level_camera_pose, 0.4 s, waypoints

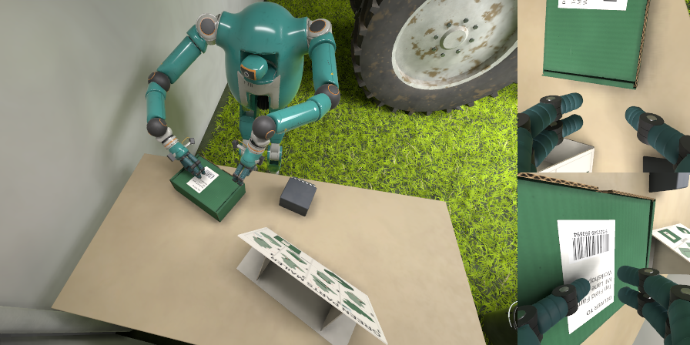R -250 786 527, 59 66 -46, 56 -75 -36, 26, tips 0 -22 145, 12 21 146, -12 21 147. L -60 725 472, -31 94 -15, 51 30 81, 40, tips 0 29 145, 12 -28 146, -12 -27 146. Base. Camera 898, 0 83 56, 100 0 0
R437697382559566454556425464026t500500500i500500500m500500500 L485681368469594485551530581040t500500500i500500500m500500500 B500500500

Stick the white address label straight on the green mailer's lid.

R444698391559567455556426464031t500495501i500499500m500500499
